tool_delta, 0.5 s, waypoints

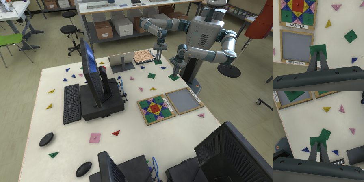R 228 779 1088, -1 99 -14, -100 0 10, 11. L 351 779 853, 0 100 -1, -58 1 81, 11. Base. Camera 959, 0 76 65, 100 0 0

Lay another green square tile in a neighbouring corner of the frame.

R500500500500500500496 L500500500500500500495 B595595431
